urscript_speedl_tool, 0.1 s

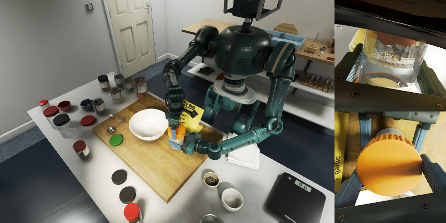R 17 651 594, 0 100 0, -20 0 -98, 85. L 14 714 597, -83 14 53, -54 -1 -84, 75. Base. Camera 809, -3 67 75, 100 4 0

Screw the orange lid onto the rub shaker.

speedl(in_tool([0.003, -0.004, 0.003, 0.00, -0.01, 1.64]), a=5) # right
rq_move(81) # right
speedl(in_tool([0.000, 0.000, 0.000, 0.00, 0.00, 0.00]), a=5) # left
rq_move(104) # left
set_base([0.000, 0.000, 0.00])
